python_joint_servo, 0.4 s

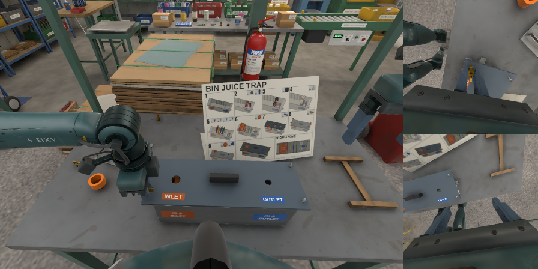R joints 99 72 -79 115 -79 106 46, 379 -328 317, 0 -1 -100, 0 -100 1, 96. L joints 84 47 -95 127 -99 85 -4, 345 150 151, 0 0 -100, 100 9 0, 14. Torso joints 490. Base. Camera 112 3 572, 72 2 -69, 3 -100 0
right.servo_j([1.734, 1.254, -1.385, 2.013, -1.380, 1.857, 0.794])
right.gripper.move(0.096)
left.servo_j([1.458, 0.815, -1.655, 2.208, -1.734, 1.484, -0.078])
left.gripper.move(0.014)
torso.move(0.490)
base.move(0.000, 0.000, 0.000)

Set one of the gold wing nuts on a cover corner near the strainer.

right.servo_j([1.735, 1.254, -1.384, 2.012, -1.379, 1.858, 0.794])
left.servo_j([1.456, 0.809, -1.693, 2.202, -1.760, 1.452, -0.073])
left.gripper.move(0.007)
